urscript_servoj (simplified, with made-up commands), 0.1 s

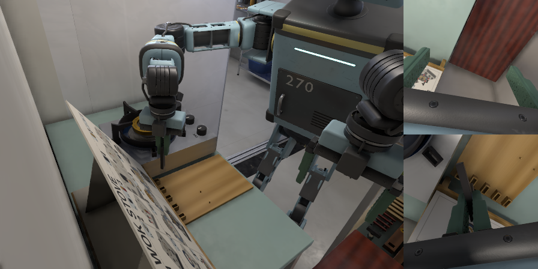R joints 103 39 -86 89 85 -89 17, 546 -226 960, 2 1 -100, -54 84 0, 8. L joints 124 36 -92 91 102 -96 55, 520 192 1099, 0 0 -100, 0 100 0, 110. Torso joints 461. Base. Camera 912 192 1426, -64 -50 -59, -66 75 8
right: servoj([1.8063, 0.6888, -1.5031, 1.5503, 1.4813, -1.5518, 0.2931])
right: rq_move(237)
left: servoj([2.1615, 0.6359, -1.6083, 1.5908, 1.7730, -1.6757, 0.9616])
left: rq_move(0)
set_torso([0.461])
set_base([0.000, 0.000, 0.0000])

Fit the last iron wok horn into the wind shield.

right: servoj([1.8259, 0.8197, -1.4825, 1.6206, 1.5177, -1.5966, -0.1055])
right: rq_move(255)
set_base([0.000, 0.000, 0.0001])
